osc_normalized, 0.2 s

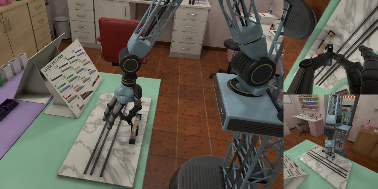R 571 164 121, 1 0 -100, 83 55 1, 0, tips 0 -10 175, 30 95 176, 0 9 178, -30 96 176. Camera 421 944 778, 10 -82 -56, -99 -15 5

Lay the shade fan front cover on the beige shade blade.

[-0.081, 0.025, -0.004, 0.013, 0.004, -0.390, 1.00, 0.000, 0.000, 0.000, 0.000, 0.000, 0.000, 0.000, 0.000, 0.000, 0.000, 0.000, 0.000]
